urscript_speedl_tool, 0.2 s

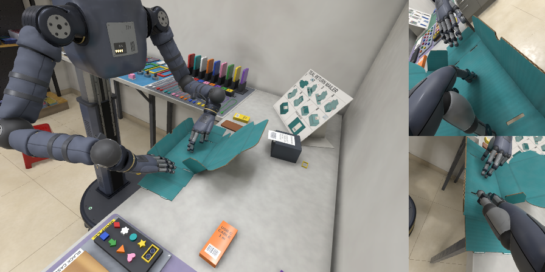R -139 551 516, 1 100 8, 73 -6 68, 30, tips 55 104 74, 27 143 97, 5 154 102, -17 145 97, -40 122 85. L 33 549 753, 0 100 -3, 47 3 88, 96, tips 15 12 123, 24 -106 124, 6 -107 125, -10 -40 66, -21 -39 60. Base. Camera 1414, 7 56 83, 99 -12 0

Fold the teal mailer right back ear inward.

speedl(in_tool([0.090, -0.207, -0.027, 0.09, 0.23, 0.22]), a=5) # right
rq_move(176) # right
set_thumb([0.000, 0.000, 0.000]) # right
set_index([0.000, 0.000, 0.000]) # right
set_middle([0.000, 0.000, 0.000]) # right
set_ring([0.000, 0.000, 0.000]) # right
set_little([0.000, 0.000, 0.000]) # right
speedl(in_tool([0.000, 0.000, 0.000, 0.00, 0.00, 0.00]), a=5) # left
rq_move(19) # left
set_thumb([0.000, 0.000, 0.000]) # left
set_index([0.000, 0.000, 0.000]) # left
set_middle([0.000, 0.000, 0.000]) # left
set_ring([0.000, 0.000, 0.000]) # left
set_little([0.000, 0.000, 0.000]) # left
set_base([0.000, 0.000, 0.00])
